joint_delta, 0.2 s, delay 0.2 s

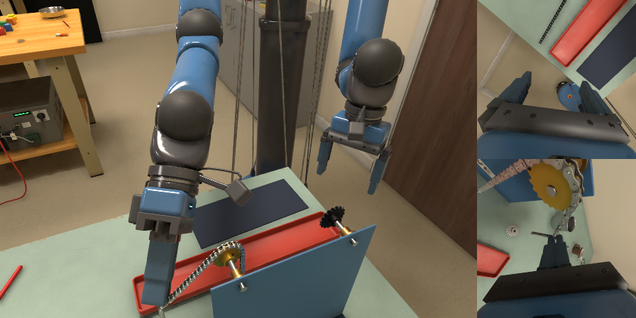R joints -12 51 43 -12 -46 101, 862 -88 1015, 76 0 -64, 64 9 76, 4. L joints -5 16 108 2 -114 159, 536 173 958, 16 -4 -99, -45 -89 -4, 94. Torso joints 707. Camera 1048 48 1383, -77 -14 -62, -17 98 -1

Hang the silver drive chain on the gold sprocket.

R518472513671537261496 L500501499500500500500
